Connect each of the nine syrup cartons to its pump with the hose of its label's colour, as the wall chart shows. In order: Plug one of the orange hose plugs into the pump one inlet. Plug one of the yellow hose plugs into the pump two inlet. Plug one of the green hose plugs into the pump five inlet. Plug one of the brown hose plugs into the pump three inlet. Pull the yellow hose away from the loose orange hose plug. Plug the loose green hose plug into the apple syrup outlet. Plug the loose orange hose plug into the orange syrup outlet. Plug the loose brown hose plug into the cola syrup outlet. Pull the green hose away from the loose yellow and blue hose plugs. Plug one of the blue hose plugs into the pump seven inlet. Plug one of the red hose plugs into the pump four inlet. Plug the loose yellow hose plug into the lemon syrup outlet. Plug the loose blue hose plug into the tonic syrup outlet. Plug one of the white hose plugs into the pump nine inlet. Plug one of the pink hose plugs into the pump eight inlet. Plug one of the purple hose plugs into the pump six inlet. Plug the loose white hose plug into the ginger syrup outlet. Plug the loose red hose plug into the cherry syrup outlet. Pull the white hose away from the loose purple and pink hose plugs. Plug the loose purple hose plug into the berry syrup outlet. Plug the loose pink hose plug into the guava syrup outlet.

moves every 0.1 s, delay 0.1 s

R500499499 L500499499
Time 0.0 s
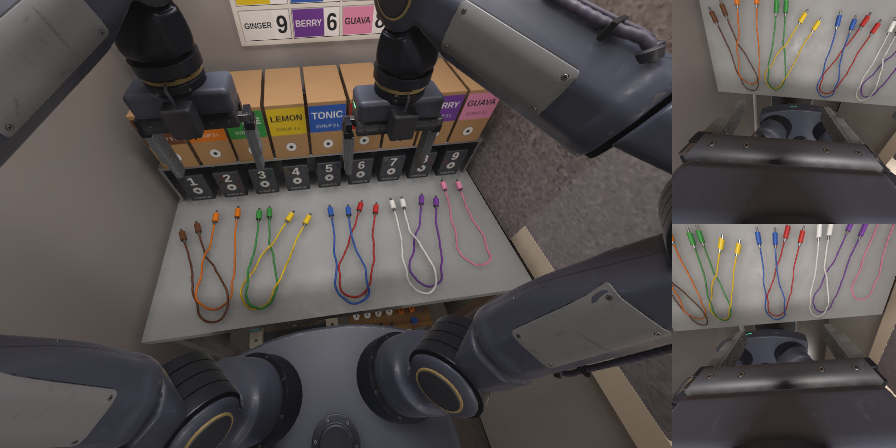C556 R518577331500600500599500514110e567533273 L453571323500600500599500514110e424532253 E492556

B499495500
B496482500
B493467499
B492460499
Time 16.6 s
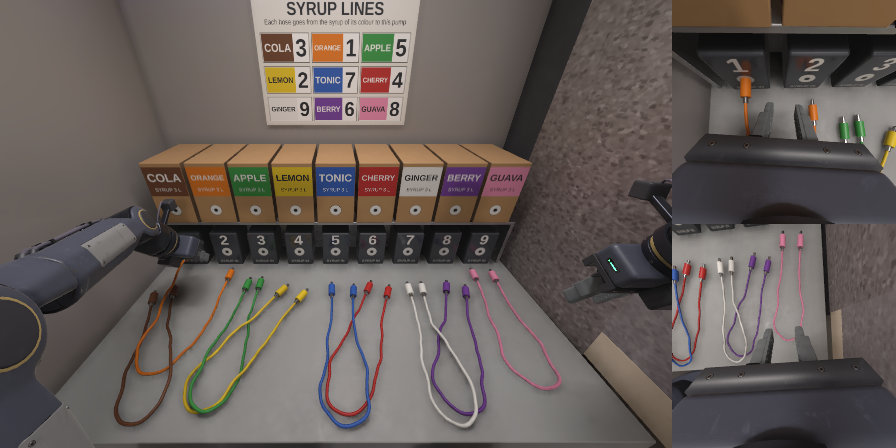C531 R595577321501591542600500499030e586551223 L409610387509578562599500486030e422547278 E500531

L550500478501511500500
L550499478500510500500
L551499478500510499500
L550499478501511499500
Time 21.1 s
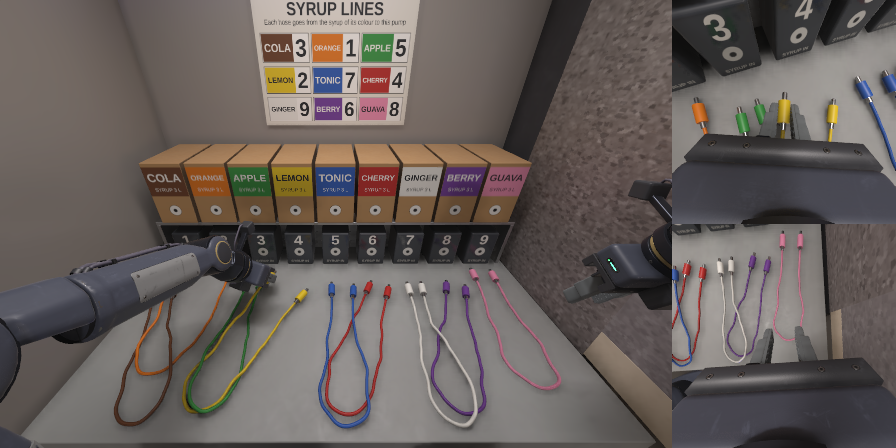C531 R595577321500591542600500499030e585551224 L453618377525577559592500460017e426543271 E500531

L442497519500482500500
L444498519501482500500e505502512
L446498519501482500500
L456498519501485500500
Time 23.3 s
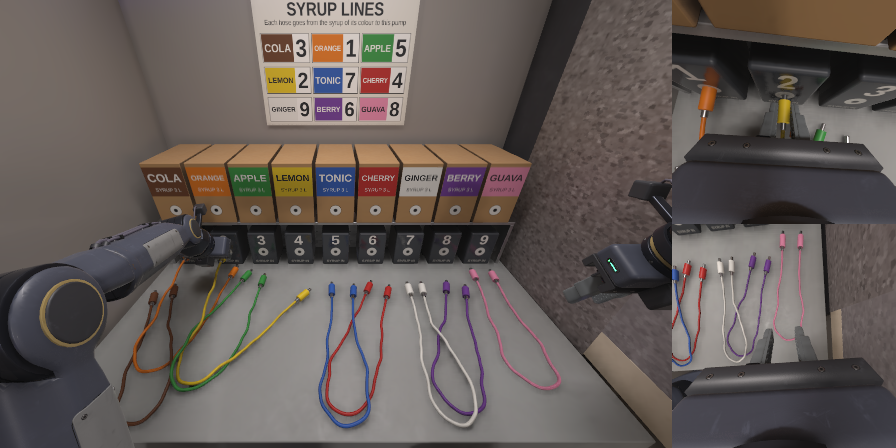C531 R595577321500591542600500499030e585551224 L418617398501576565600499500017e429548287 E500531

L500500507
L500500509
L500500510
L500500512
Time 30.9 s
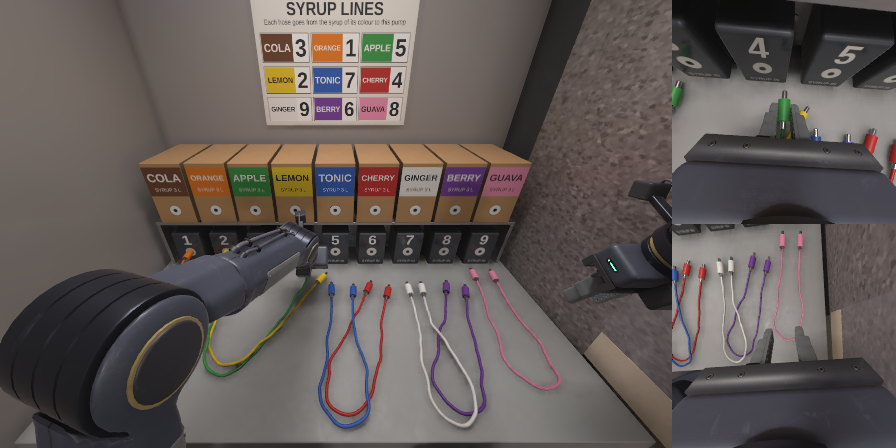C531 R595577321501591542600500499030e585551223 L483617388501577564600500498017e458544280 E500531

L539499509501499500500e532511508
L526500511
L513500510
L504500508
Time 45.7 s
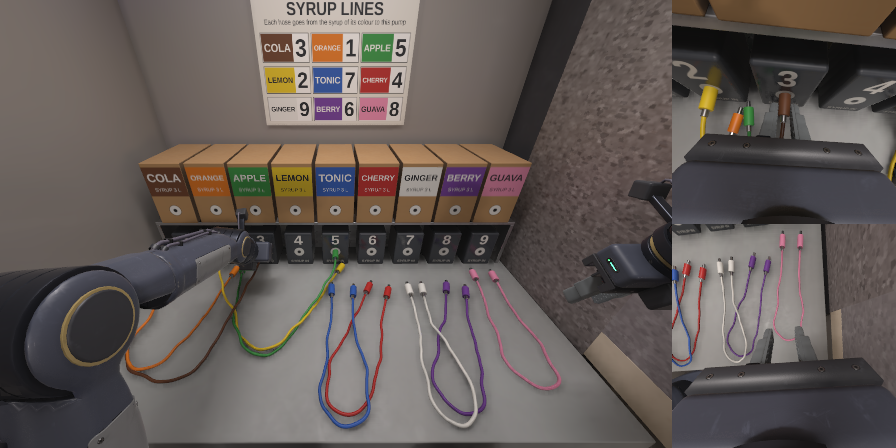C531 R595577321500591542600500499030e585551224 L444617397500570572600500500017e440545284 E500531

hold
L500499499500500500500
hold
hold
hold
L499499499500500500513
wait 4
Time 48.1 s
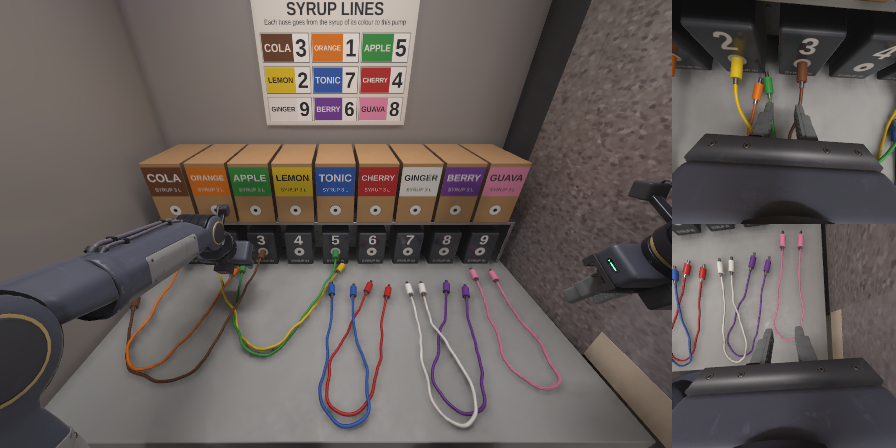C531 R595577321500591542600500499030e585551224 L437612383502582558600500496030e432542273 E500531

L476504469480504501500
L476504470481503502500
L477504472482503502500
L482502478486502501500
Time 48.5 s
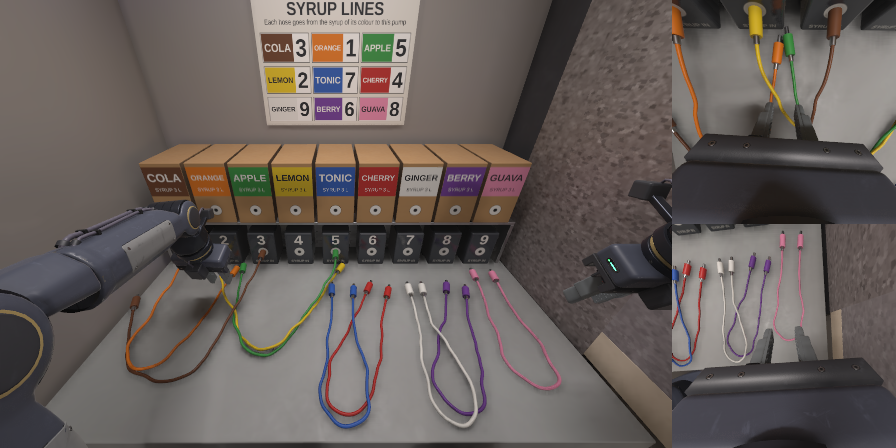C531 R595577321500591542600500499030e585551223 L427614370503594533600500491030e430543274 E500531

L488501486491501501500
L494500492
L498500497498500500500
hold
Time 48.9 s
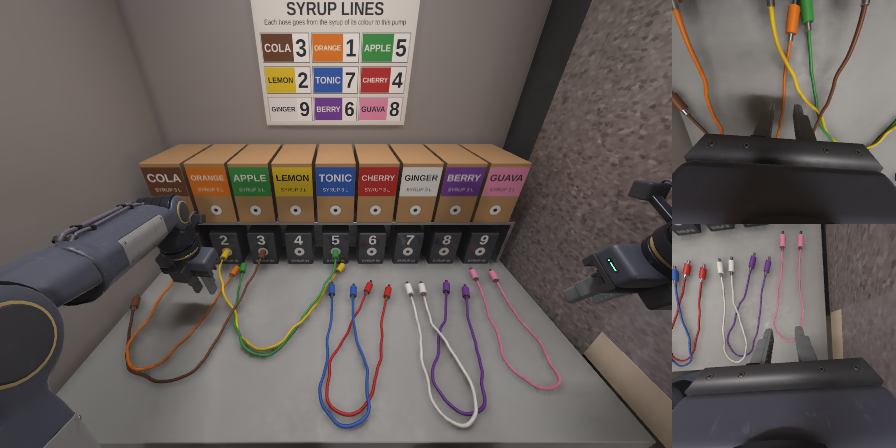C531 R595577321500591542600500499030e585551223 L420615362502599516599500488027e429544276 E500531

hold
hold
hold
L500509503500499501500
L500519507500498501500
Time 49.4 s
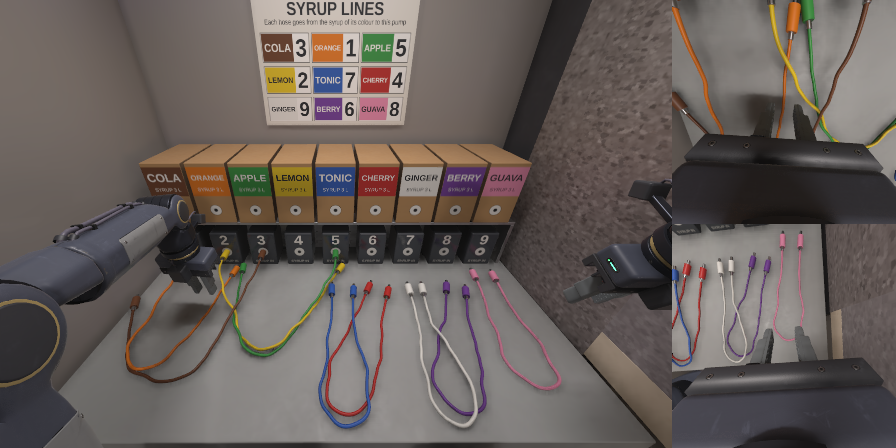C531 R595577321500591542600500499030e585551223 L420615362502599515599499488027e430544277 E500531

L501526509
L501527509500498500500
L501521505
L500513502500499500500
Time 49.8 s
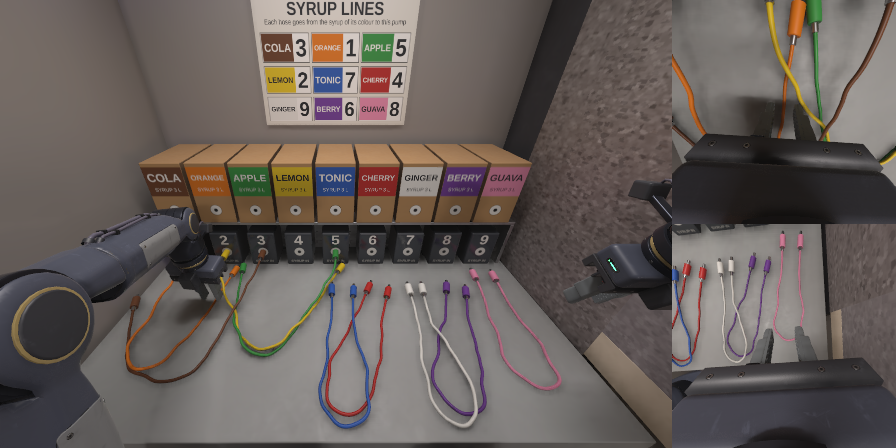C531 R595577321500591542600500499030e585551223 L420625366501599514600500491027e431546283 E500531

L500505500
hold
hold
L500499499500500500474
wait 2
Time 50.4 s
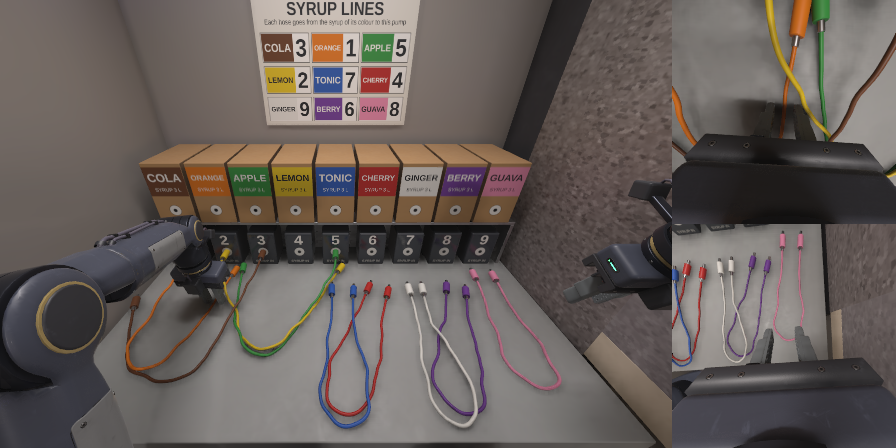C531 R595577321500591542600500499030e585551223 L420629367501599514600500492027e431547285 E500531

hold
hold
hold
hold
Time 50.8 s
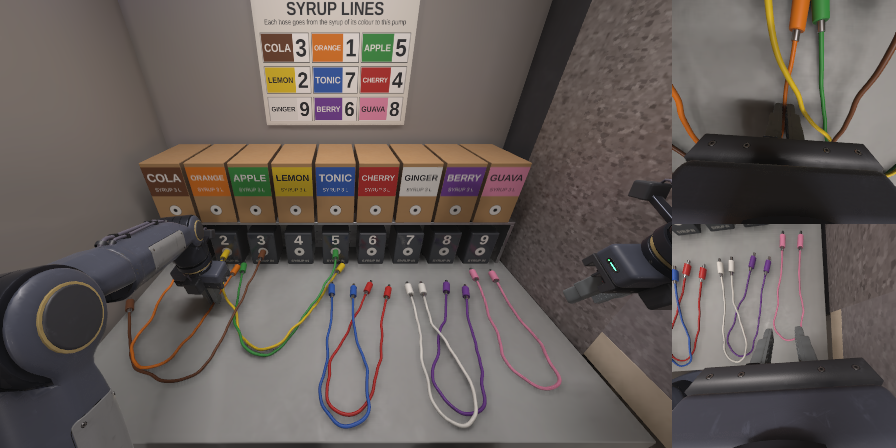C531 R595577321500591542600500499030e585551223 L421629367501599514600500492005e432547285 E500531

hold
hold
hold
L498499494
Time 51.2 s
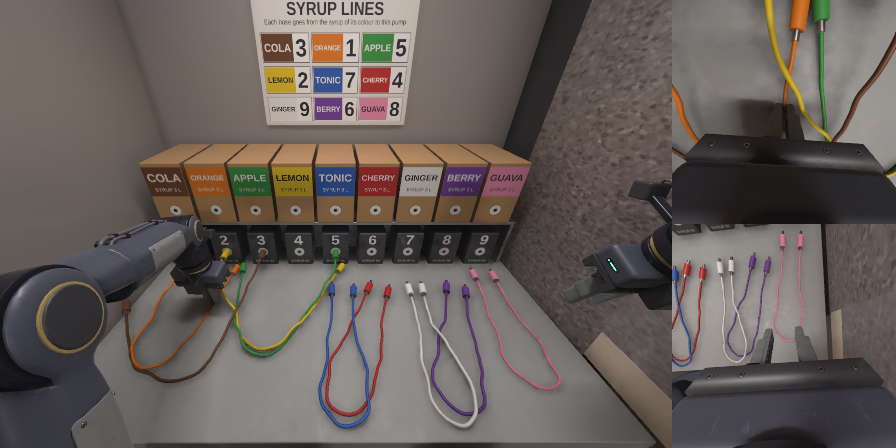C531 R595577321500591542600500499030e585551223 L421629367501599514600500492005e432547285 E500531

L496499488
L492498479
L488498472500499500500
L483498464500498500500
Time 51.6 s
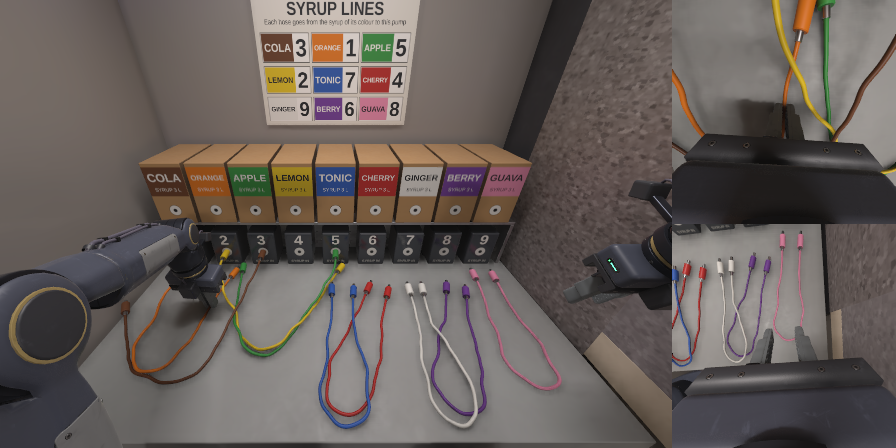C531 R595577321500591542600500499030e585551223 L419629363501599514600500492005e430545280 E500531

L479499462499497500500
L478499466499496500500
L479499472500496500500
L484499480500497500500
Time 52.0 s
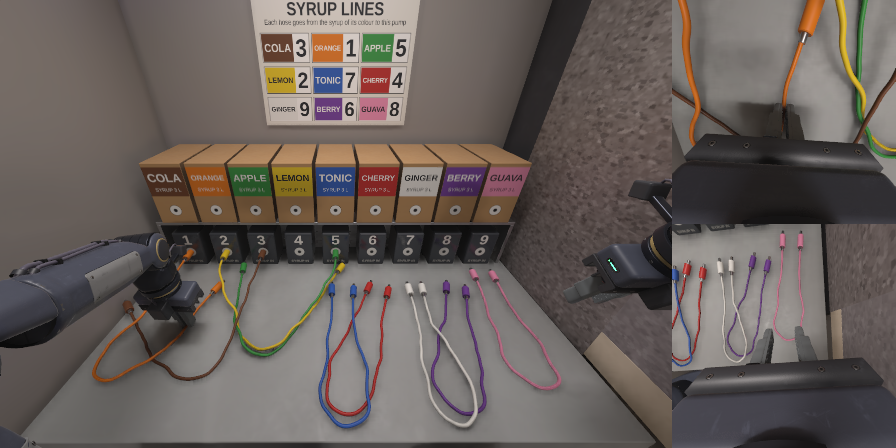C531 R595577321500591542600500499030e585551224 L411628348500599514600500496005e425543267 E500531

L489499487500498500500
L495500494
L498500497500499500500
hold
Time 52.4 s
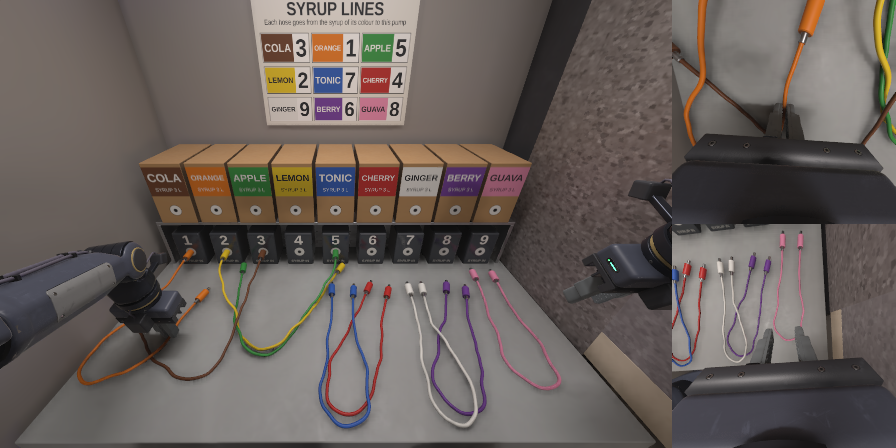C531 R595577321500591542600500499030e585551224 L406628342500599514600500499005e422542262 E500531

hold
L500499500500500500525
hold
hold
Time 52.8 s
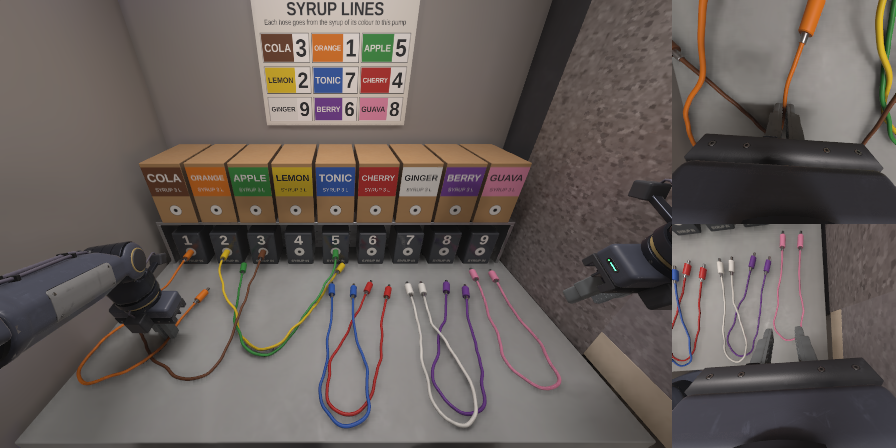C531 R595577321501591542600500499030e586551224 L406628342500599514600500500007e422542262 E500531

hold
hold
hold
hold
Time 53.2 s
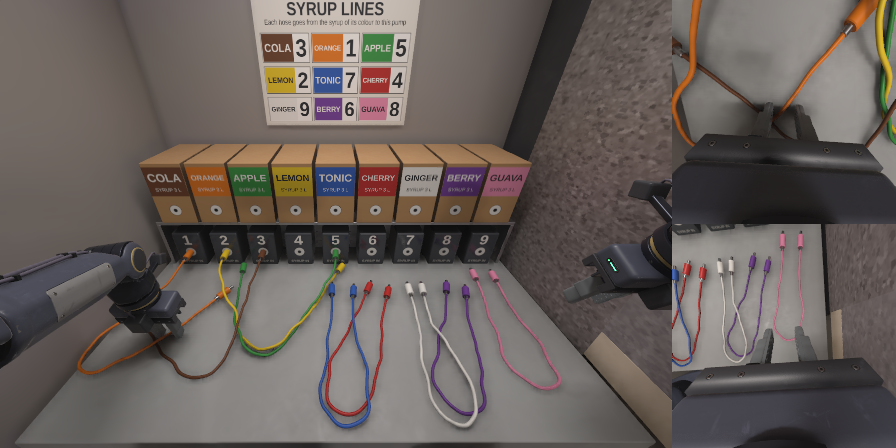C531 R595577321501591542600500499030e586551224 L406628342500599514600500500030e422542262 E500531

hold
hold
hold
L499493498
L499486497
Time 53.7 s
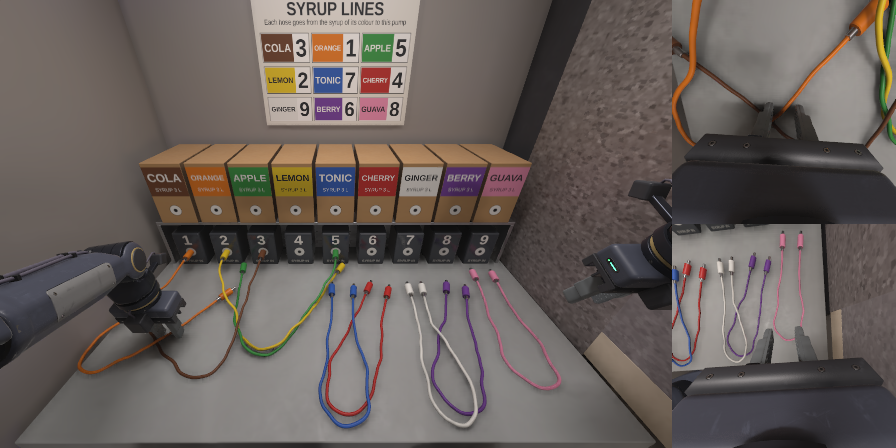C531 R595577321501591542600500499030e586551224 L406628342500599514600500500030e422542262 E500531

L500474496
L501466496
L504466502502499500500
L509471511505498500500
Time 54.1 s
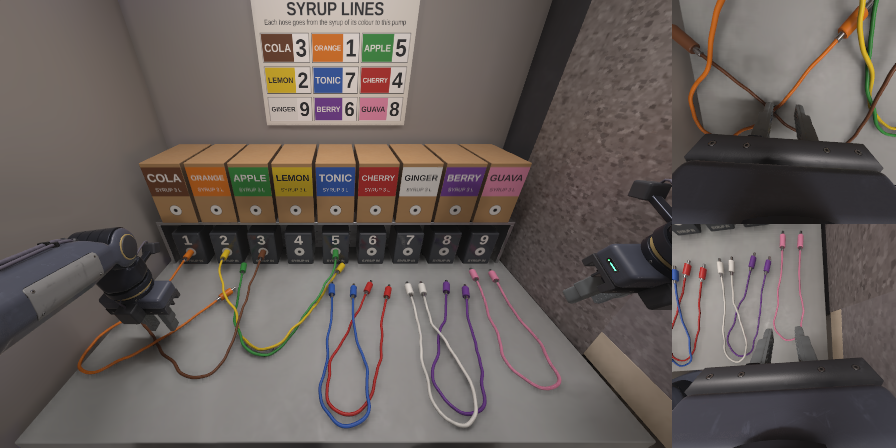C531 R595577321501591542600500499030e585551224 L406618341500599514600500500030e421542258 E500531

L516482526510497500500
L522491539514496500500
L524498546515495501500
L526499550516494501500
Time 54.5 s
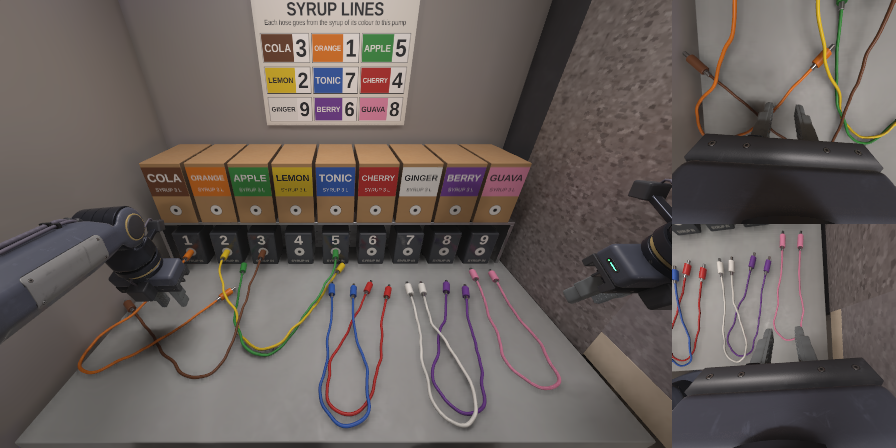C531 R595577321501591542600500499030e586551224 L412610351499596527600500504030e422542258 E500531

L527500551517494501500
L527500551518494502500e519499523
L525499548517494503500
L523499543516495502500
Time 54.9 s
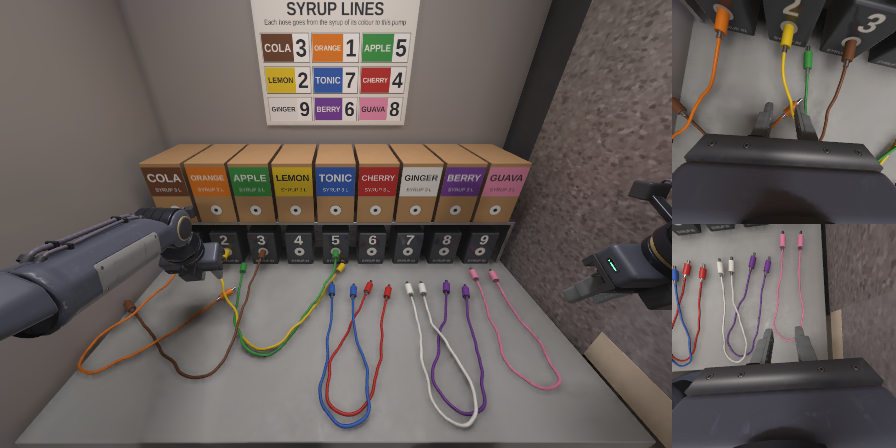C531 R595577321501591542600500499030e586551223 L423610372494587548599500513030e428542267 E500531

L517499533512496502500
L511499521508498501500
L505499510505499501500
L501499503
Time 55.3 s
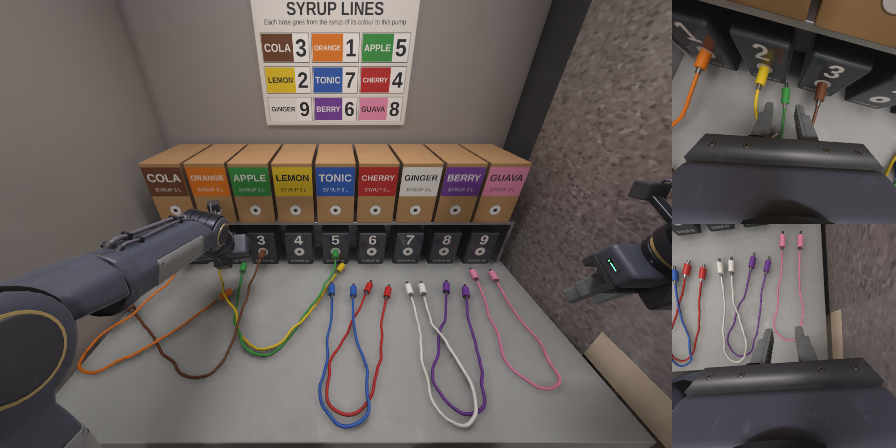C531 R595577321501591542600500499030e585551223 L431610387488578562598500518030e435542275 E500531

hold
hold
L498507503
L497516508
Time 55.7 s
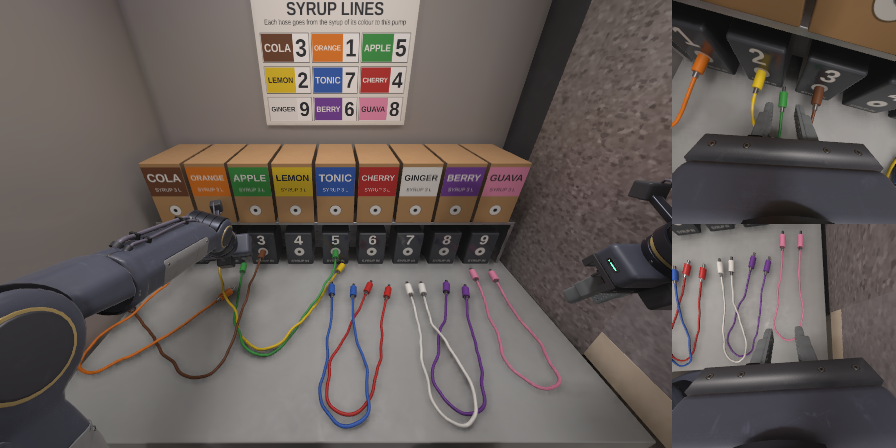C531 R595577321500591542600500499030e585551223 L431610388488576563598500519030e436542275 E500531

L496525514
L496530518500501499500
L496528515
L497522509
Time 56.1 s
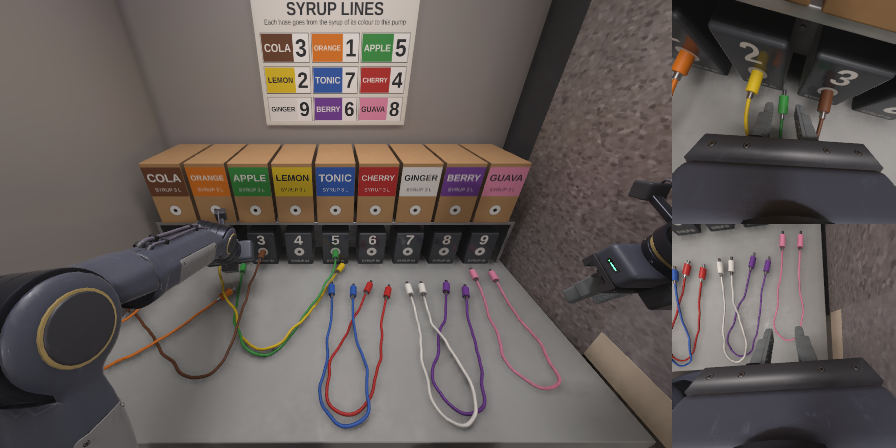C531 R595577321500591542600500499030e585551223 L430619393488577563598500518030e437545284 E500531

L499514504
L500510502
hold
hold
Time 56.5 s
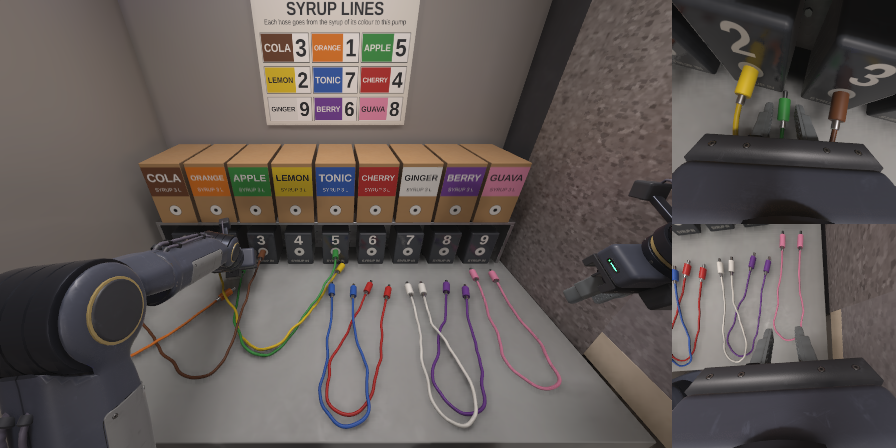C531 R595577321500591542600500499030e585551223 L429627396489577563598500518030e438548289 E500531

hold
L500500499500500500470
hold
hold
hold
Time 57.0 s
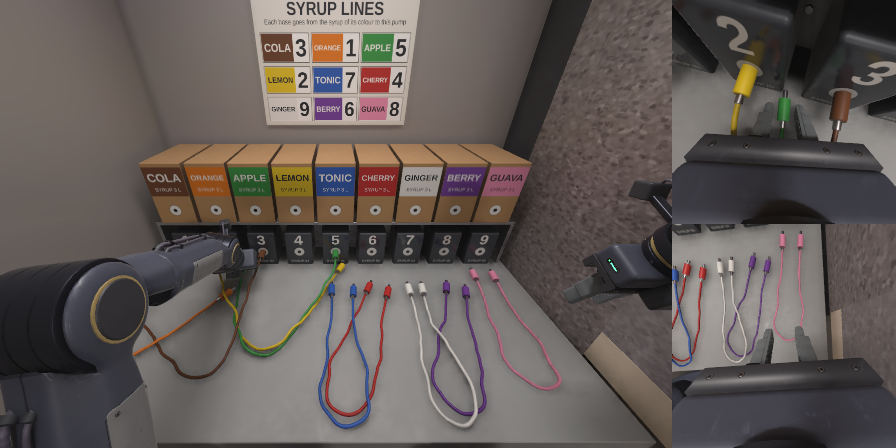C531 R595577321500591542600500499030e585551223 L430627397489577563598500518030e438548289 E500531

hold
hold
hold
hold
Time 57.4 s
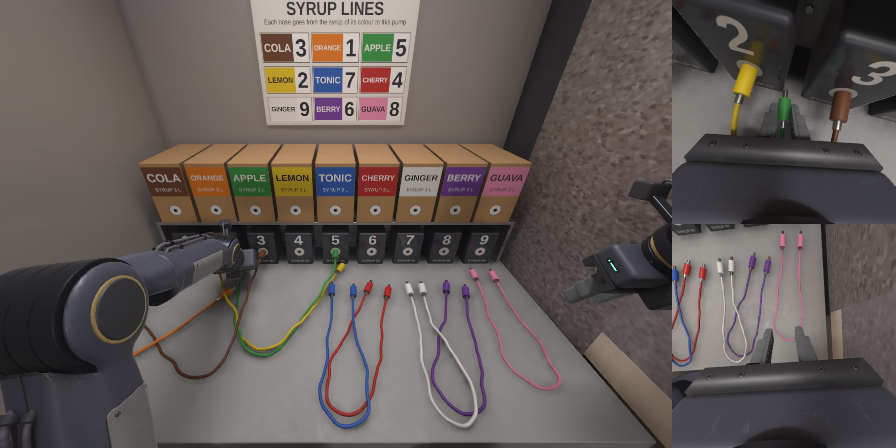C531 R595577321500591542600500499030e585551223 L430628397489577563598500518017e438548289 E500531

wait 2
L500494496
L501489491
L503479485500501500500
L506470483
L510461485500503500500
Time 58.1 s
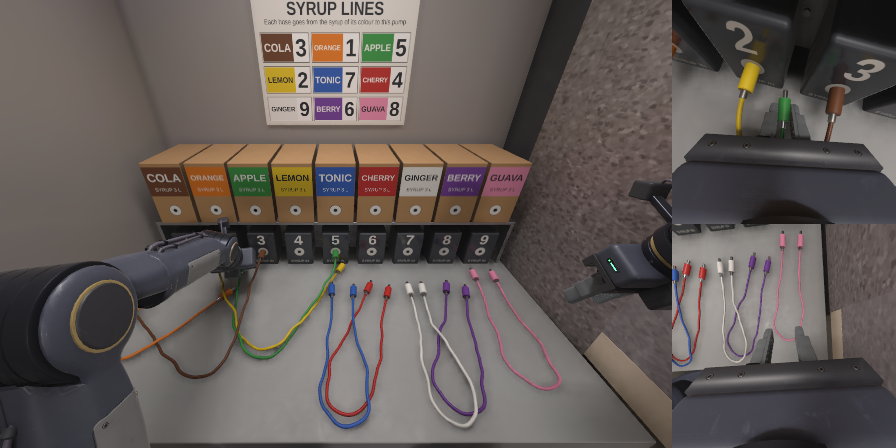C531 R595577321500591542600500499030e585551223 L430623393489577563598500517017e437546285 E500531

L514457490500505500500
L516453495499506500500
L518449499499507500500
L518451500500507500500
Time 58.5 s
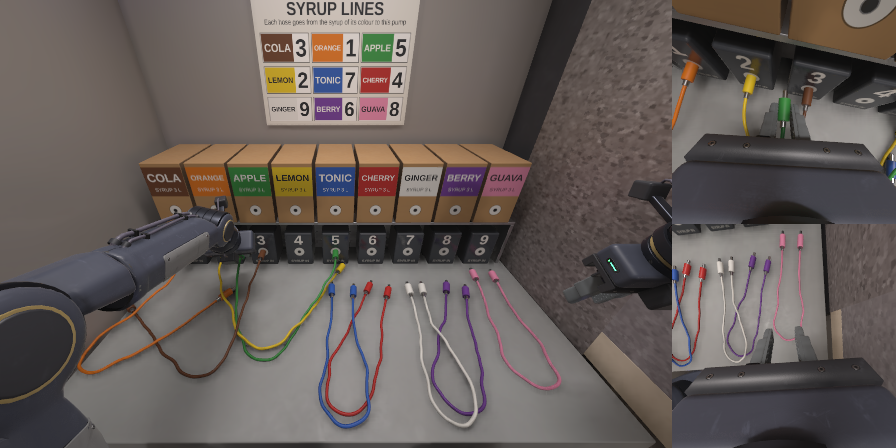C531 R595577321500591542600500499030e585551223 L435608389492577564599500512017e435543276 E500531

L517453502500507500500
L514461505500506500500
L510472509500504500500
L504485509
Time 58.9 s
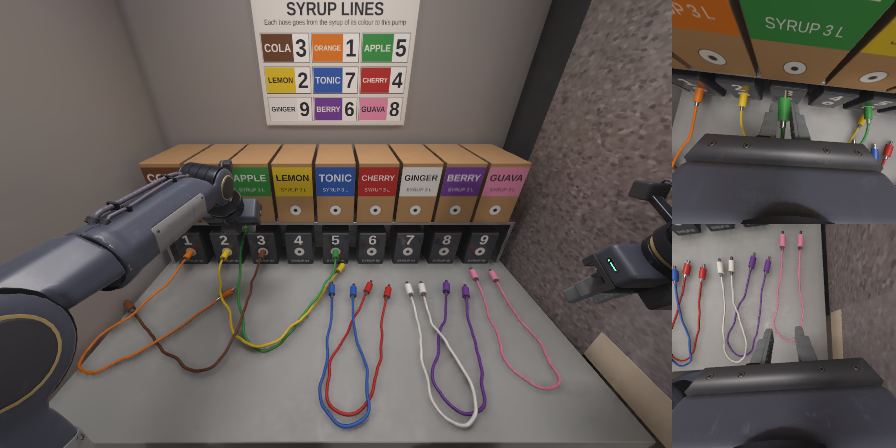C531 R595577321501591542600500499030e585551224 L442588390499577564600500502017e435543275 E500531

L501493507
L500497504
hold
hold
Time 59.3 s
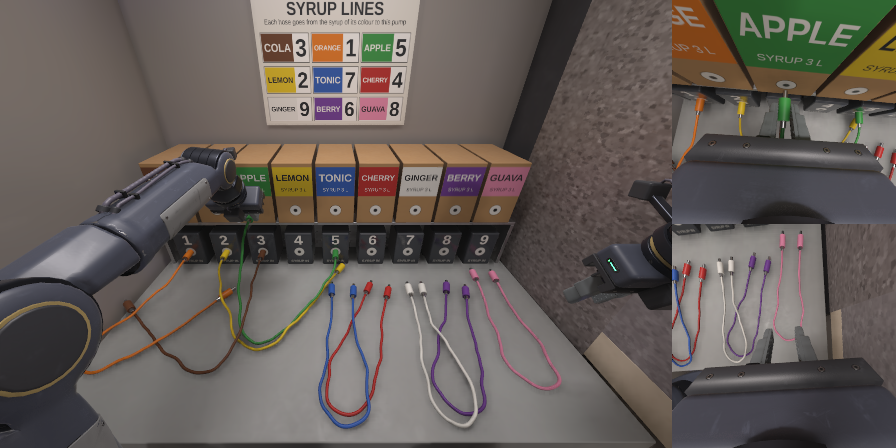C531 R595577321500591542600500499030e585551223 L444582394500577564600500500017e436543279 E500531

hold
L499499500
L499500502501501500500
L499500504
L499500504501500500500
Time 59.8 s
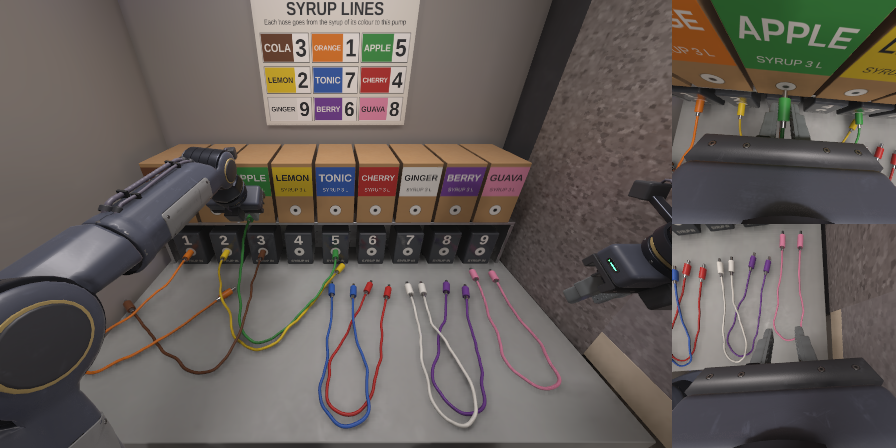C531 R595577321500591542600500499030e585551223 L444582394500577564600500500017e436544279 E500531

L500499505
L500499505
L500499505
L499500506
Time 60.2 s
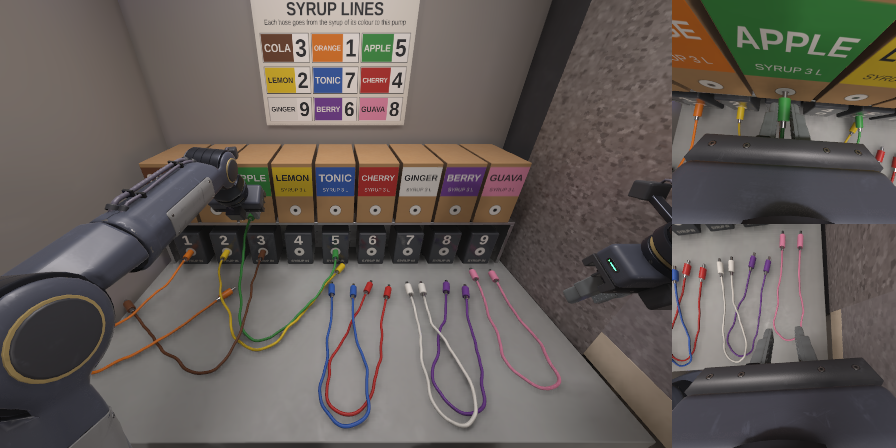C531 R595577321500591542600500499030e585551224 L444582396500576565600500499017e437544281 E500531

L499500507
L499500507
L499500508
L499500510
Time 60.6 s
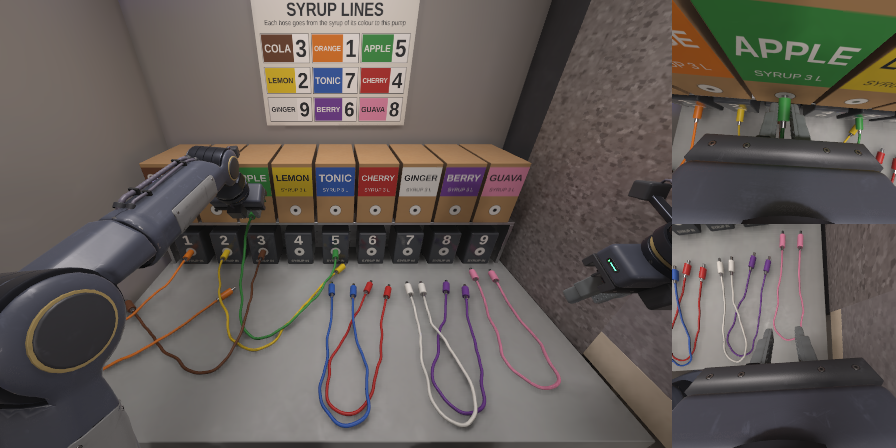C531 R595577321500591542600500499030e585551224 L444582398500577564600500499017e438545284 E500531

L499500512
L499500511
L499500512
L499500514
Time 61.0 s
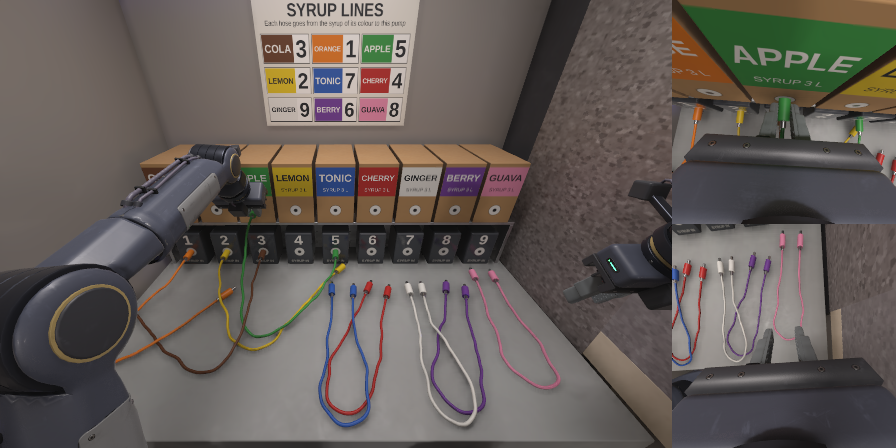C531 R595577321500591542600500499030e585551224 L444582400500577563600500499017e438546286 E500531

L500500501501500500500
L499500501502500500500
hold
L500500501
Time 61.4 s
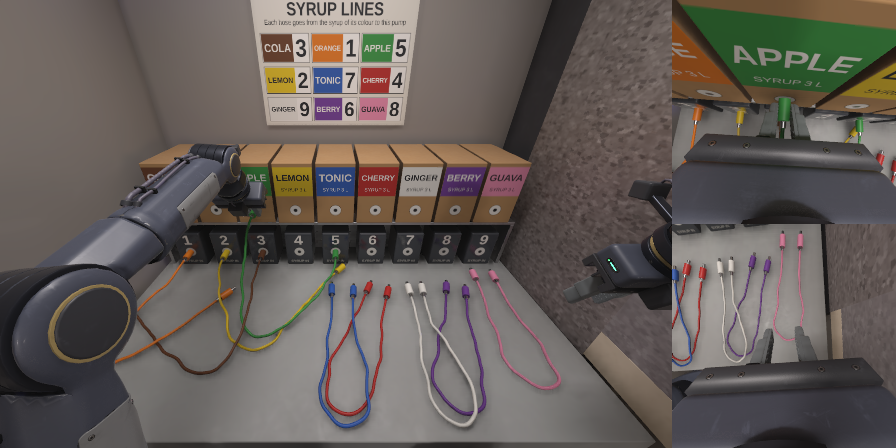C531 R595577321500591542600500499030e585551224 L444582400500577563600500499017e438546285 E500531

hold
hold
L499499499500500500500
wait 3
L500500499500500500513
hold
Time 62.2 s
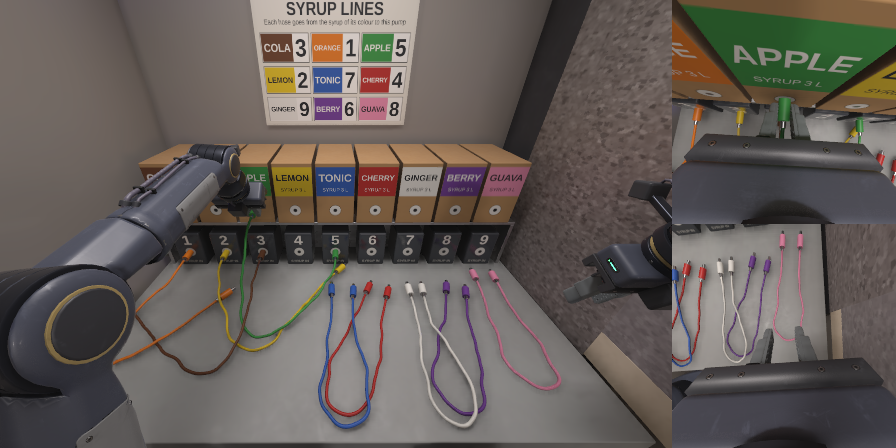C531 R595577321500591542600500499030e585551223 L444582400500577563600500499017e438546285 E500531

hold
L499499499
hold
hold
hold
